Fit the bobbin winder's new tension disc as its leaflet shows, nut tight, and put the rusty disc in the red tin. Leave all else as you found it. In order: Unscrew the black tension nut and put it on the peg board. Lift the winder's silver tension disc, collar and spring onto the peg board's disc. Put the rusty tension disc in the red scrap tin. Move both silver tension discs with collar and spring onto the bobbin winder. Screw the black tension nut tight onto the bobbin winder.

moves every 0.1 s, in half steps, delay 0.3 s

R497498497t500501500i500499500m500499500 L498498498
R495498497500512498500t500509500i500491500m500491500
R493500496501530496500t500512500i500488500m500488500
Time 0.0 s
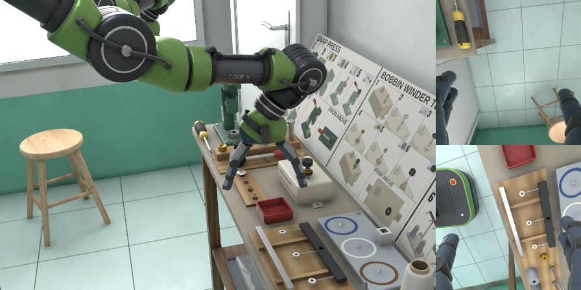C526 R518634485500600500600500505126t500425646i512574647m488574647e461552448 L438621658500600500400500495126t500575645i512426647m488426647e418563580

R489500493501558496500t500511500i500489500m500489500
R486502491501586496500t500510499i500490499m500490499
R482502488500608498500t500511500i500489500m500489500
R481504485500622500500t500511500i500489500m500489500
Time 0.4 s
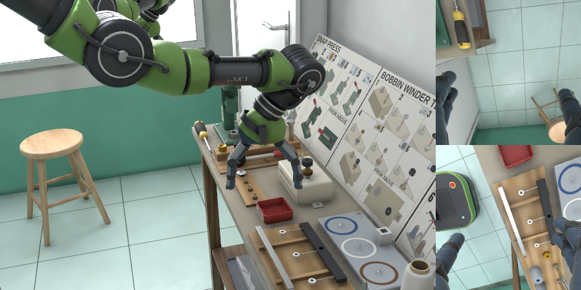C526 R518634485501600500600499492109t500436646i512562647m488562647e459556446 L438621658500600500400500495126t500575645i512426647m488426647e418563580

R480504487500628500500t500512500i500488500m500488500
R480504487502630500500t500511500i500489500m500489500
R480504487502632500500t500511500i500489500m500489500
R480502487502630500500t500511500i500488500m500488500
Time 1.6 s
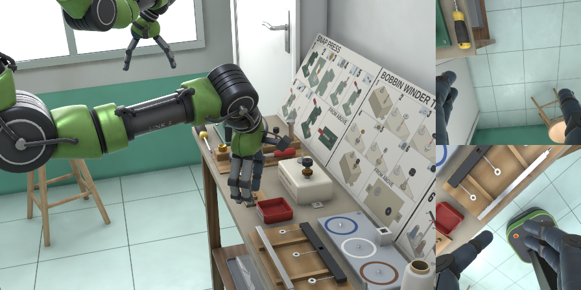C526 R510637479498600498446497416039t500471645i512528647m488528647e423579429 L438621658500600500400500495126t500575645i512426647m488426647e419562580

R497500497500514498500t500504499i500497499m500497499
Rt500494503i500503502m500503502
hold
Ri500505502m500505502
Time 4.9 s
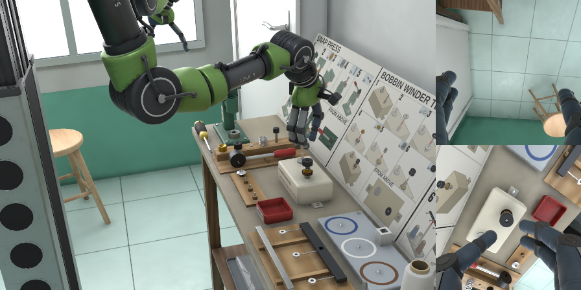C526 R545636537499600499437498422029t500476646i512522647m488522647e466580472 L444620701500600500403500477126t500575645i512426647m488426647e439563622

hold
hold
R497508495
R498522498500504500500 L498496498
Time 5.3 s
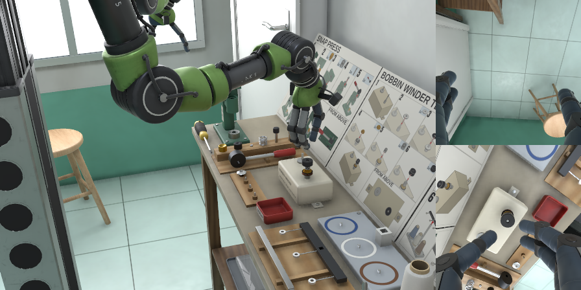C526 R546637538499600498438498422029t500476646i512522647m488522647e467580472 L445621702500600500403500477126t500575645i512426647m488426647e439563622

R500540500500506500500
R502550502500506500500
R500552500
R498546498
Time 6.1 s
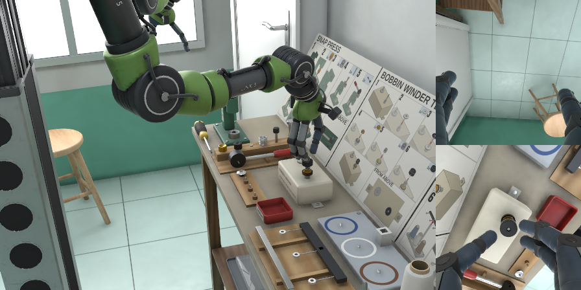C526 R546647538498600498435498424029t500476646i512522647m488522647e467580473 L445621702500600500403500477126t500575645i512426647m488426647e439562622

hold
hold
hold
Rt500504500i500496500m500496500
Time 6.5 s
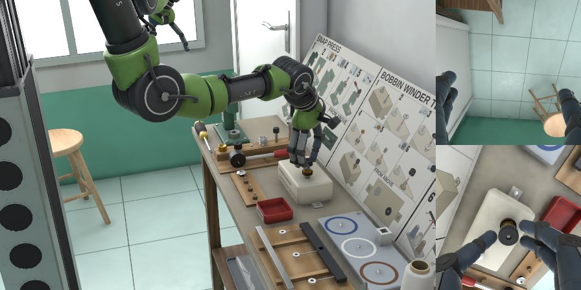C526 R546651538499600499435499424029t500476646i512522647m488522647e468580473 L445621702500600500403500477126t500575645i512426647m488426647e439562623

Rt500505500i500495500m500495500
Rt500505500i500495500m500495500
Rt500505500i500495500m500495500
Rt500500499i500495500m500495500
Rt500499500i500495500m500499500
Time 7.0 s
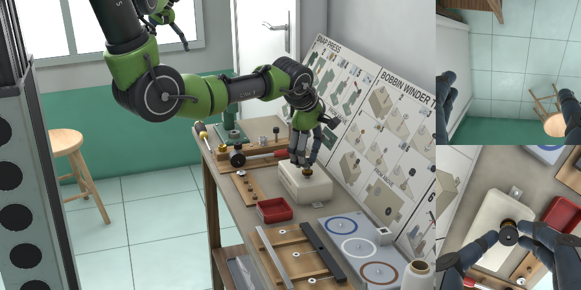C526 R546651538499600499435499424021t500480646i512518647m488518647e467580473 L445621702500600500403500477126t500575645i512426647m488426647e439562623

Rt500507497i500496498m500495498
Rt500521492i500488495m500487495
Rt500531484i500480490m500479490
Rt500525489i500484493m500483493
R498498498500494500500t500526487i500481491m500480491
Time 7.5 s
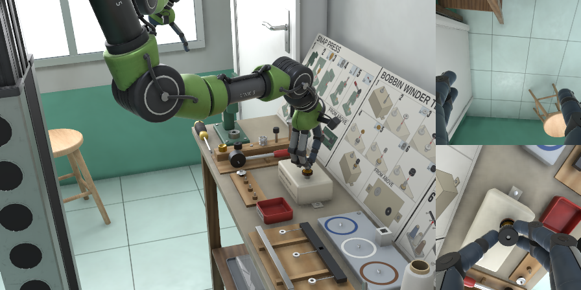C526 R546651538499600499435499424017t500481645i512514646m488515646e467580473 L445621702500600500403500477126t500575645i512426647m488426647e439562623

R497496497500462500500t500527486i500479490m500479490
R497498497500424500500
R497498497500388500500t500530484i500477489m500477489
R497498497500364500500t500531483m500477489
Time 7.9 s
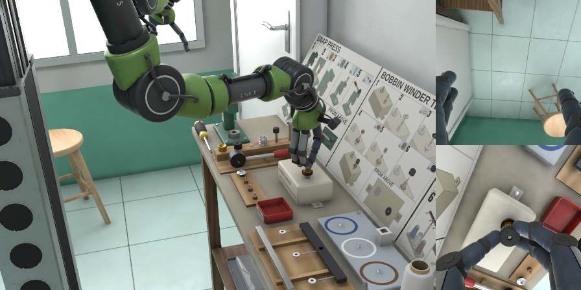C526 R546651538499600499438498422014t500483644i512514646m488515646e468579473 L445621702500600500403500477126t500575645i512426647m488426647e439562622

R497498497500350500500i500477489
R497498497502344500500
R497498497504368501500
R497496497503412503500
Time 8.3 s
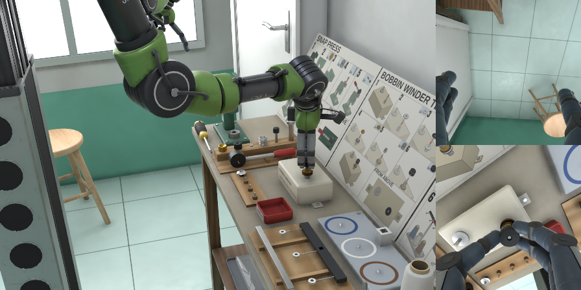C526 R546651538500600497500497400013t500484644i512514646m488514646e475577476 L445621702500600500403500477126t500575645i512426647m488426647e439562622

hold
hold
hold
hold
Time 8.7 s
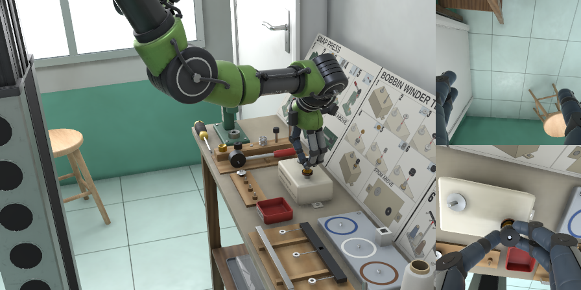C526 R546651538502600498553498416013t500484644i512514646m488514646e482574479 L445621702500600500403500477126t500575645i512426647m488426647e439563622

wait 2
R499498496500502500500t500516493i500487495m500488495
R499496496500504500500t500499500i500499500m500499500
R499492494t500499500i500501500m500501500
R500488490500500500500t500498500i500503500m500503500
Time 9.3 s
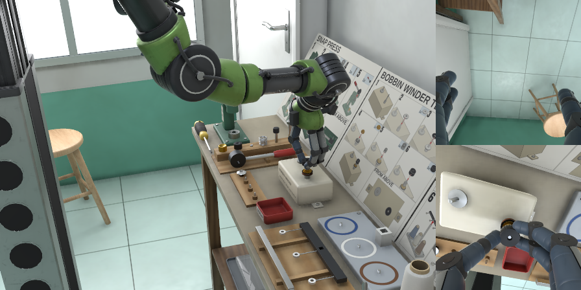C526 R546651538501600498556498417014t500484644i512514646m488514646e484573480 L445621702500600500403500477126t500575645i512426647m488426647e439562622

R496486472500502500500t500498500i500504500m500504500
R493488449500506498500t500496500i500507500m500507500
R498494436500512500500t500496499
R513496435500516500500t500499499
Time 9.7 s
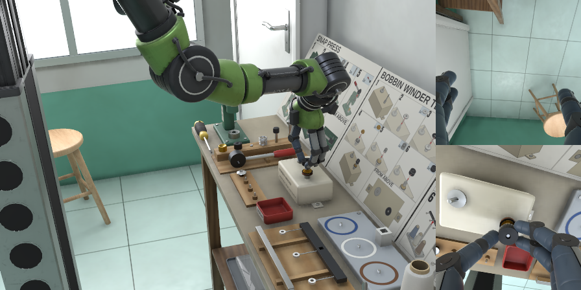C526 R546650537501600498555498417022t500478645i512517646m488517646e483574479 L445621702500600500403500477126t500575645i512426647m488426647e439562622

R533496452500516500500
R547498474500516498500i500501500m500501500
R549498503500516498500t500503500
R537498527500516500500
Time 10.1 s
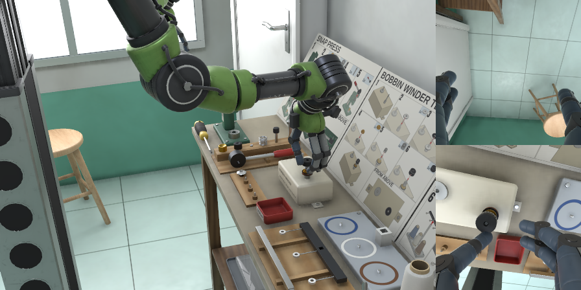C526 R546649528501600498549498413034t500472645i512523646m488522646e480576475 L445621702500600500403500477126t500575645i512426647m488426647e439562622

R515498542500516500500t500502500
R489498549500516500500
R464496539500516498500
R448498523500516500500t500498501
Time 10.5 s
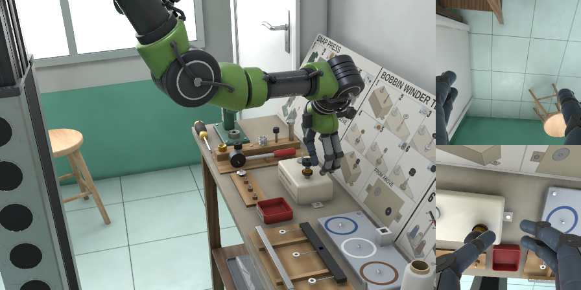C526 R553649530501600498542498409031t500475645i512523646m488523646e485574477 L445621702500600500403500477126t500575645i512426647m488426647e439562623

R440500494500516500500t500495502
R441506470500514502500t500495502
R461508448500514500500
R485510439500514502500t500499501
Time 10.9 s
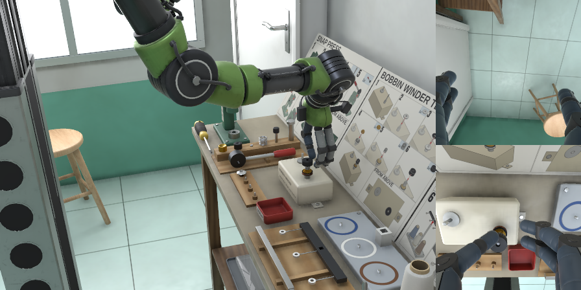C526 R548648536501600498533498406030t500476645i512523646m488523646e480575477 L445621702500600500403500477126t500575645i512426647m488426647e439562622

R515508444500516502500t500501501
R538506459498516500500
R548500488498516500500t500503500
R544498514498516500500
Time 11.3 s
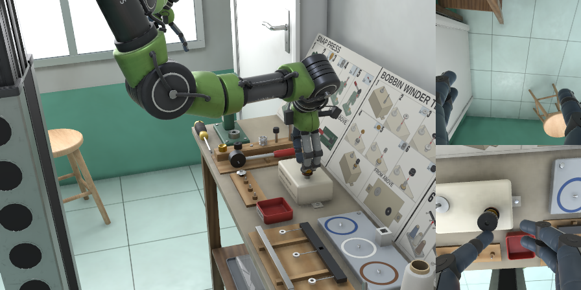C526 R544649528500600499525499403034t500472646i512523646m488523646e473578472 L445621702500600500403500477126t500575645i512426647m488426647e439562622

R525498536500516500500t500501499
R503498548500516498500
R477498546500516498500
R457498535500516500500t500497500
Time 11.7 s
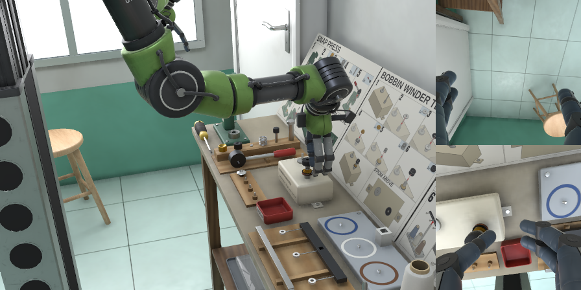C526 R551649529500600498516498401030t500476646i512523646m488523646e478577474 L445621702500600500403500477126t500575645i512426647m488426647e439562623

R442498511500516500500t500495501
R436502485500514502500t500495501
R448506457500514502500
R472506442500514502500
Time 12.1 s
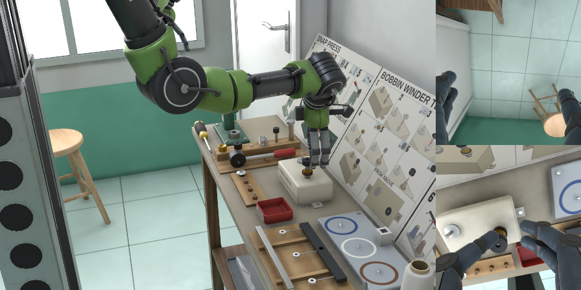C526 R548648536501600498507498400031t500475645i512523646m488523646e475577475 L445621702500600500403500477126t500575645i512426647m488426647e439562623

R503504441500516500500t500504499
R528504451500516500500t500505499
R545500475500516500500t500505499
R547500502500516500500t500502500
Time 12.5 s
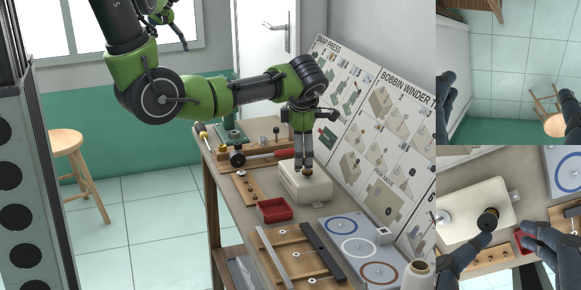C526 R541648530500600499500499400036t500470646i512523646m488523646e468580471 L444621702500600500403500477126t500575645i512426647m488426647e439563622

R533498528498516500500t500501500
R515496544498516498500
R491496549500516498500t500499500
R467498544500516500500t500497501
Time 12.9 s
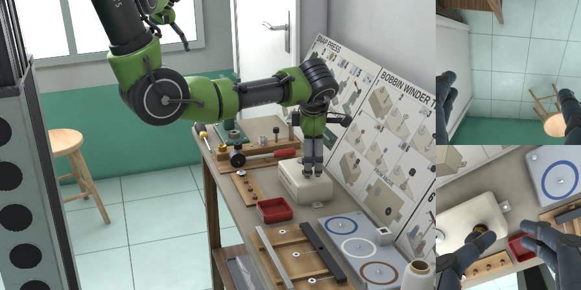C526 R548649527500600499491499400030t500476645i512523646m488523646e470579470 L445621702500600500403500477126t500575645i512426647m488426647e439562623

R447500525502514500500t500495501
R436504502500514502500t500495502
R443506471500514502500
R460506452500516502500
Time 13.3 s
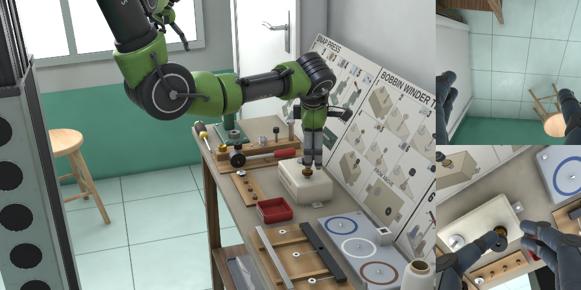C526 R547648535500600499481499402030t500476645i512523646m488523646e471579473 L445621702500600500403500477126t500575645i512426647m488426647e439562623

R487506442500516500500t500503500
R513504443500516500500t500505499
R537502463498516500500t500505499
R548500488498516500500
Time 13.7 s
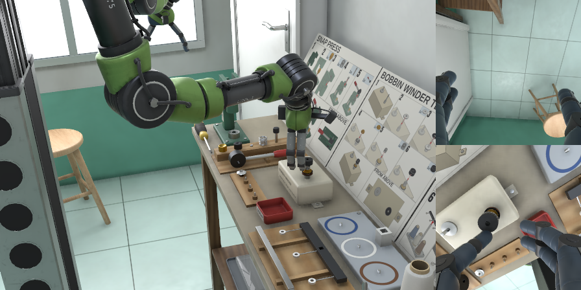C526 R539648531499600499473499404035t500471646i512523646m488523646e463581468 L445621702500600500403500477126t500575645i512426647m488426647e439562623

R541500518498516500500
R528498539500516500500
R505496550500516500500
R480496551500516500500t500497500
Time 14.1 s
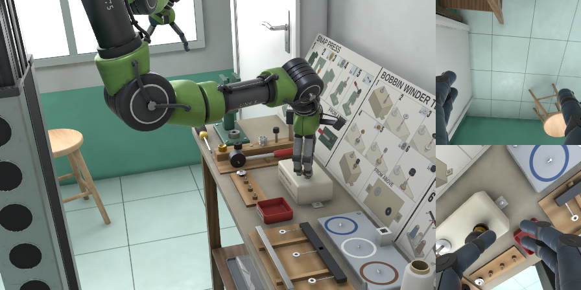C526 R546649527499600498465498406030t500476646i512523646m488523646e466580469 L445621702500600500403500477126t500575645i512426647m488426647e440562623

R457498535500516500500t500496501
R439502515500514500500t500497501
R438504486500514500500
R449502462500514500500
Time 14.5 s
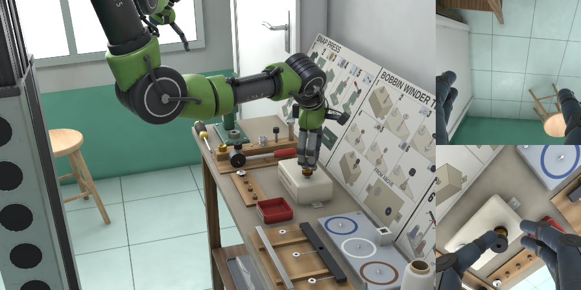C526 R546648535500600498456498410032t500474645i512523646m488523646e468580472 L445621702500600500403500477126t500575645i512426647m488426647e439562623

R473502447500514502500t500506499
R499502440500516502500t500507498
R528500451500516500500t500506498
R545500471500518500500t500503499
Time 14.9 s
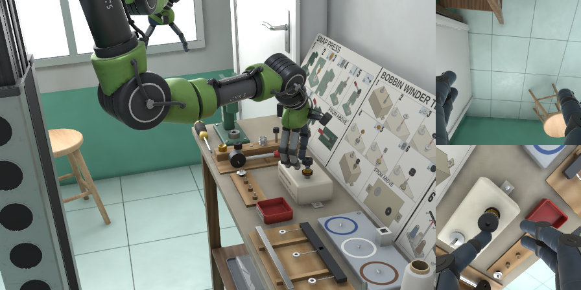C526 R538648533499600498450498414035t500471646i512523646m488523646e460581467 L444621702500600500403500477126t500575645i512426647m488426647e439563622

R549500503500516500500t500500501
R544498533500516500500
R521498554500516500500
R500498562500514498500t500499500
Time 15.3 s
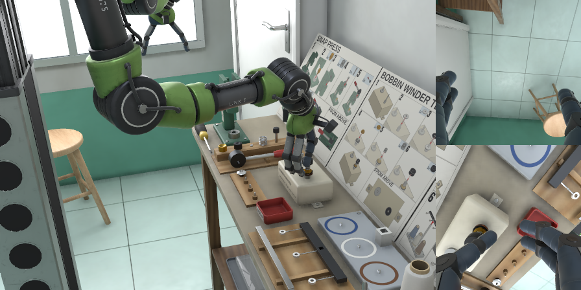C526 R542648527499600499443498418029t500477645i512523646m488523646e460582466 L445621702500600500403500477126t500575645i512426647m488426647e439562622

R491504549500510498500
R492510533
R497510514500502500500
hold
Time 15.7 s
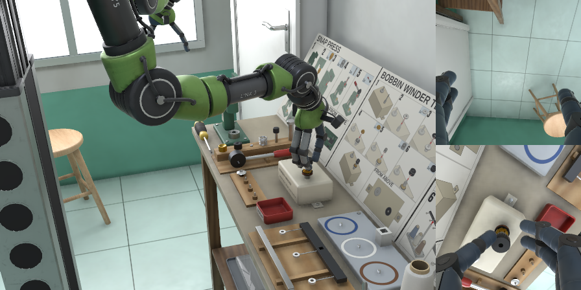C526 R546648536499600499435498424031t500475646i512523646m488523646e467580472 L445621702500600500403500477126t500575645i512426647m488426647e439562623

hold
R500500498
hold
hold
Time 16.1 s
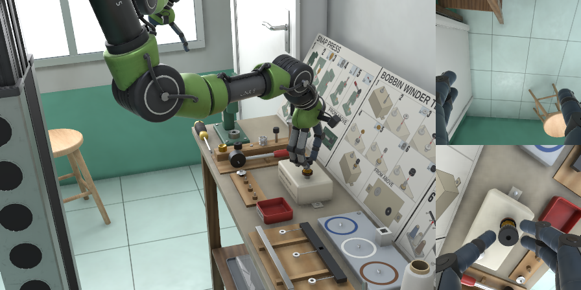C526 R546650538499600499435498424031t500475646i512523646m488523646e468580473 L445621702500600500403500477126t500575645i512426647m488426647e439562623

R498498498
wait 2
Rt500505500i500495500m500496501
hold
Rt500505500m500496500
Rt500505500i500495500m500494500
Rt500505500i500495500m500494500
Rt500501500i500495500
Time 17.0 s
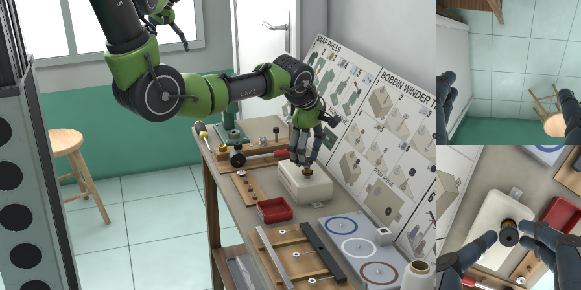C526 R546650538499600499435498424024t500479646i512519647m488520647e468579473 L445621702500600500403500477126t500575645i512426647m488426647e439562623

Ri500498500m500499499
Rt500506498i500497499m500496498
Rt500512496i500494498m500492497
Rt500516493i500491496m500490496
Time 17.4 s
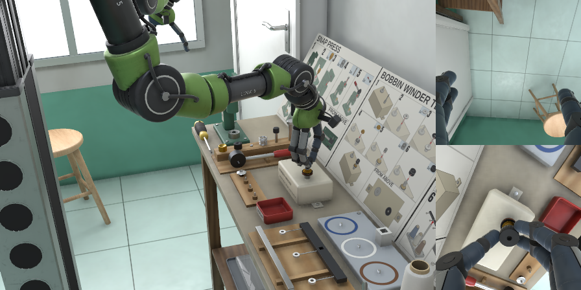C526 R546650538499600499435498424019t500480646i512516647m488516647e468579473 L445621702500600500403500477126t500575645i512426647m488426647e439562623

R498498498500478500500t500515494
R497498497500442500500m500489496
R497498497500404500500t500513495
R497498497500374500500
R497498497502358500500m500490497
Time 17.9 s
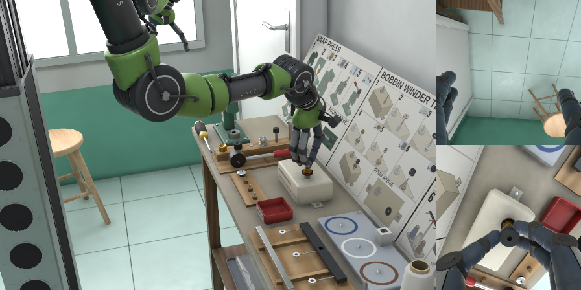C526 R546650538499600498439498421015t500483645i512514646m488515646e468579473 L445621702500600500403500477126t500575645i512426647m488426647e439562623

R497498497502350500500
R497498497502346500500
R497498497502344500500
R497498495502344502500
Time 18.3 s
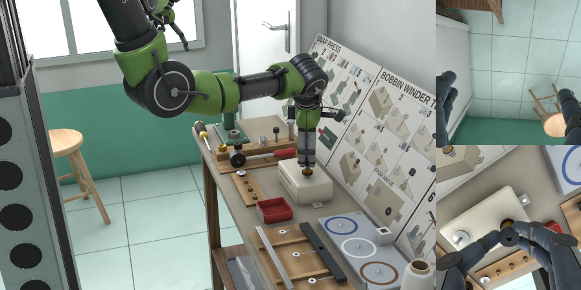C526 R546650538501600497500497400015t500482645i512514646m488515646e476577476 L445621702500600500403500477126t500575645i512426647m488426647e439562622

R497498495500346502500
R497498495499346504500
R497498493500346502500
R497496493498346502500
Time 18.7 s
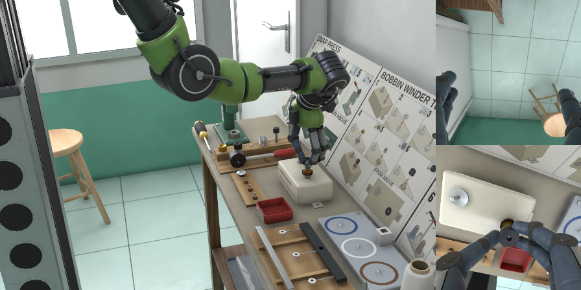C526 R546650538503600499575497434015t500482645i512514646m488515646e488570484 L445621702500600500403500477126t500575645i512426647m488426647e439562622

R497496493498346502500
R499496494498346502500
R499498494498346502500
R501498494498346500500
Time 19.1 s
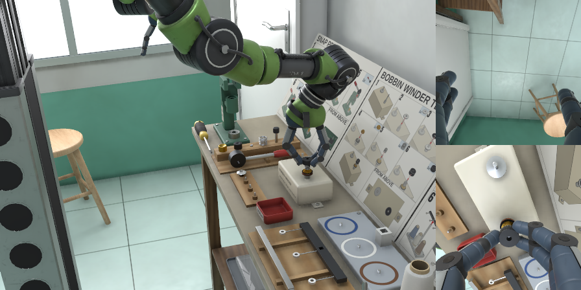C526 R546650538504600502599496513015t500483645i512514646m488515646e496563493 L445621702500600500403500477126t500575645i512426647m488426647e439563622

R501498494496346499500
R501498496497346497500
R501498496497346497500
R501498496498346498500
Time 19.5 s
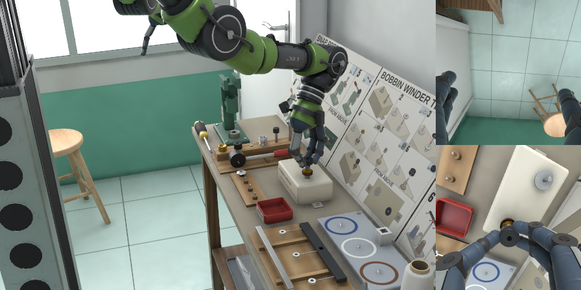C526 R546650538501600504555496583015t500483645i512514646m488515646e493562498 L445621702500600500403500477126t500575645i512426647m488426647e439563622

R501498496498346498500
R500498498498346498500
R500498498498346498500
R500498498500348498500
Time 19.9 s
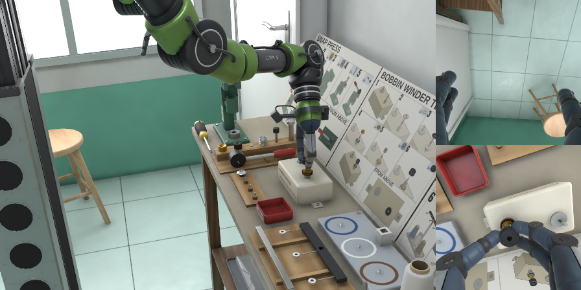C526 R546650538499600503474497596015t500483645i512514646m488515647e482570493 L445621702500600500403500477126t500575645i512426647m488426647e439563622

R500498498500348498500
R498498500501350496500
R498498500501356496500
R498498500503364497500
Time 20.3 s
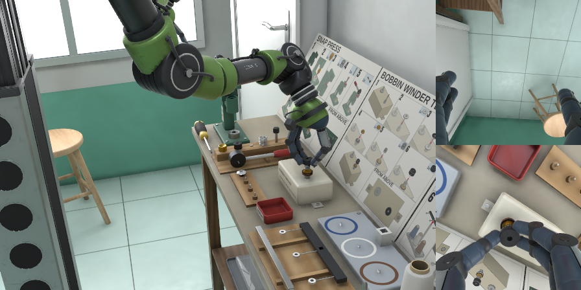C526 R546650538497600501410497544015t500483645i512514646m488515647e472576482 L445621702500600500403500477126t500575645i512426647m488426647e439562622

R500496500503398497500
R500494498502438498500
R498488498502474498500
R498484498
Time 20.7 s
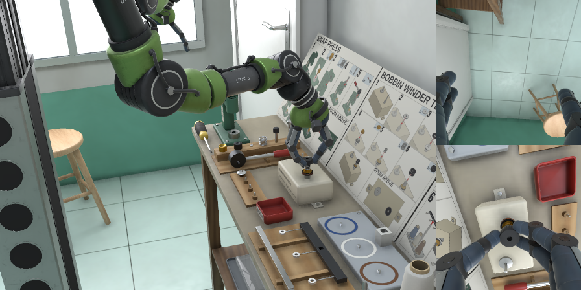C526 R546650538497600498406497466015t500483645i512514646m488515647e467579475 L445621702500600500403500477126t500575645i512426647m488426647e439562623

R497484497
Rm500489495
hold
R498498498
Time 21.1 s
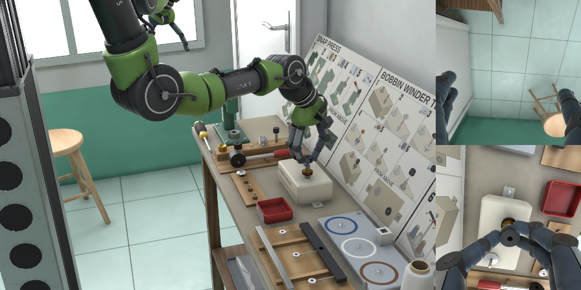C526 R546648538499600499414498450015t500483645i512514646m488515647e467580474 L445621702500600500403500477126t500575645i512426647m488426647e439562623

hold
hold
hold
R498494498
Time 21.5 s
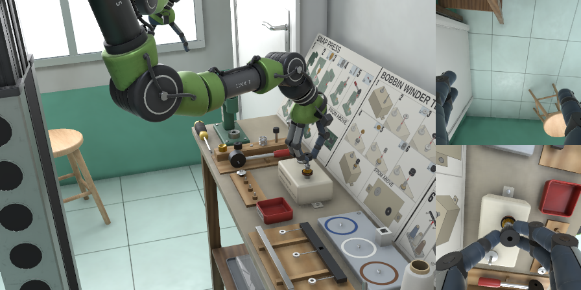C526 R546647538498600499414498450015t500483645i512514646m488515646e466580474 L445621702500600500403500477126t500575645i512426647m488426647e439562623

R498488498
R498478498
R498474498
R498474498
R497480497
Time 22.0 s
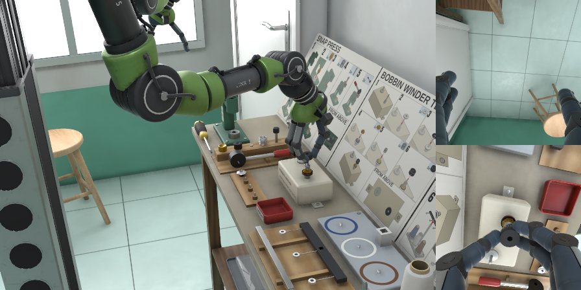C526 R546646538498600499414498450015t500483645i512514646m488515646e466580474 L445621702500600500403500477126t500575645i512426647m488426647e439562623

R486482497500504500500
R470482495500508500500
R444486493500514500500
R422490492500520500500
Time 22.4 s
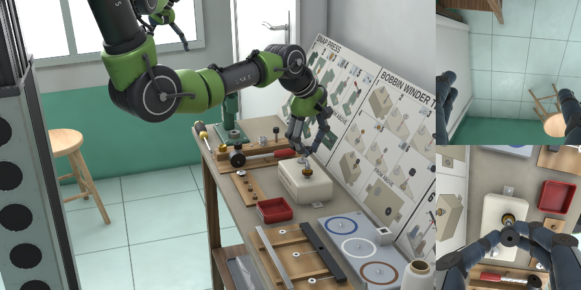C526 R546642538499600499413498450015t500483645i512514646m488515646e466580473 L445621702500600500403500477126t500575645i512426647m488426647e439562623

R400494489500524500500
R388498489500528500500
R386502488500528500500
R392506490500528500500
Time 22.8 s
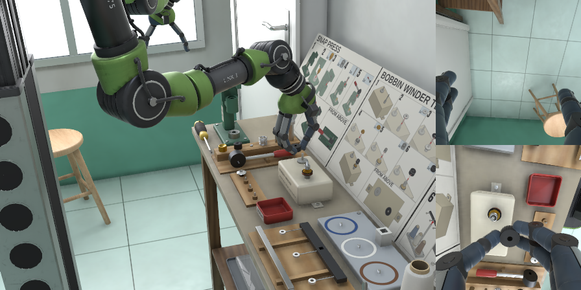C526 R538641537499600499410498457015t500483645i512514646m488515646e461581470 L445621702500600500403500477126t500575645i512426647m488426647e439562623

R414516491500522502500
R438528492500516502500
R466542494
R484554496
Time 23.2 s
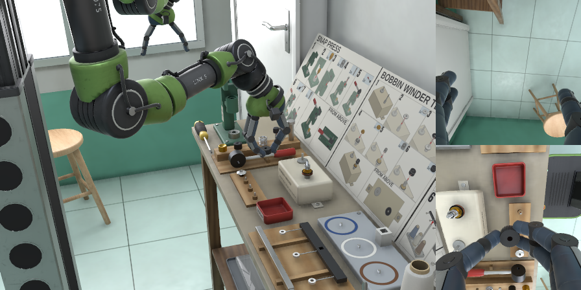C526 R518641536499600500404499473015t500483645i512514646m488515646e451582461 L445621702500600500403500477126t500575645i512426647m488426647e439562623

R494562499
R496564499
R498558500
R498548498
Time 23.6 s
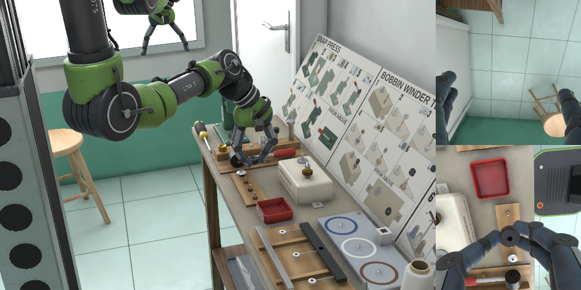C526 R514649535498600499403498476015t500483645i512514646m488515646e450582460 L445621702500600500403500477126t500575645i512426647m488426647e439562623

R498530498
hold
hold
hold
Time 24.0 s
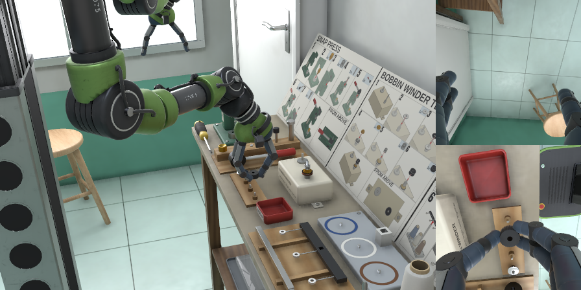C526 R514658536498600499403498476015t500483645i512514646m488515646e451582462 L445621702500600500403500477126t500575645i512426647m488426647e439562623

R498500498
hold
R500508498
R500520498
R502534498
R500542498
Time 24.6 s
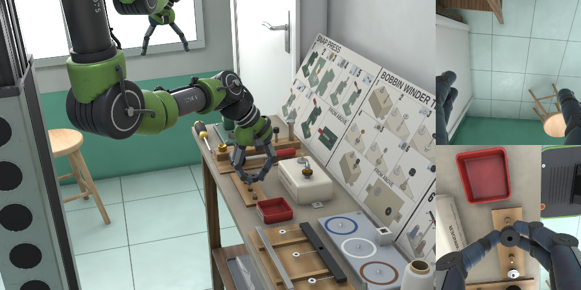C526 R514659535498600499403498476015t500483645i512514646m488515646e451582462 L445621702500600500403500477126t500575645i512426647m488426647e439562623

R500542498
R498534498
R498524498
R498520498
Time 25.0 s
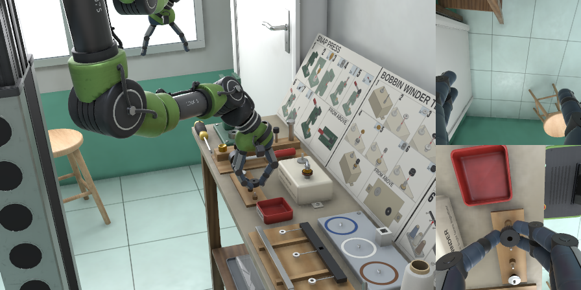C526 R514664536498600499403498476015t500483645i512514646m488515646e452582463 L445621702500600500403500477126t500575645i512426647m488426647e439562623

R498514498
R498510498
hold
hold
